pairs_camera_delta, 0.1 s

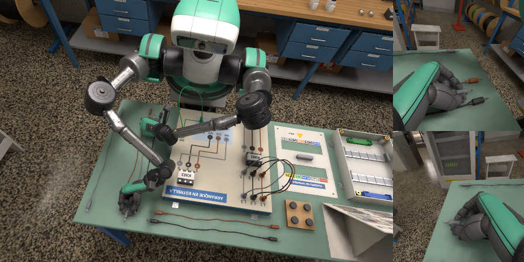R -250 291 820, -24 95 21, -96 -26 9, 1, tips 16 36 124, 16 59 125, 7 44 67, -9 40 59, -21 40 54. L -200 -52 1048, 4 -21 98, 99 13 -1, 0, tips 16 -36 124, 16 -59 125, 7 -44 67, -10 -40 59, -21 -40 54. Base. Camera 875, 7 -55 -83

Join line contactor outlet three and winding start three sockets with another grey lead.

R: position x=+2 y=-15 z=-17 rotation rx=+2.1 ry=+0.2 rz=+0.0 grip=-1 thumb thumb_x=+0 thumb_y=+6 thumb_z=-2 index index_x=+1 index_y=-6 index_z=-2 middle middle_x=+0 middle_y=+0 middle_z=-1 ring ring_x=-1 ring_y=+1 ring_z=-1 little little_x=+0 little_y=+0 little_z=+0 | L: position x=+1 y=-7 z=-17 rotation rx=-1.5 ry=-0.3 rz=+0.0 thumb thumb_x=+0 thumb_y=-7 thumb_z=-2 index index_x=+1 index_y=+6 index_z=-2 middle middle_x=+0 middle_y=-1 middle_z=-1 ring ring_x=+0 ring_y=-1 ring_z=-1 little little_x=+0 little_y=-1 little_z=-1
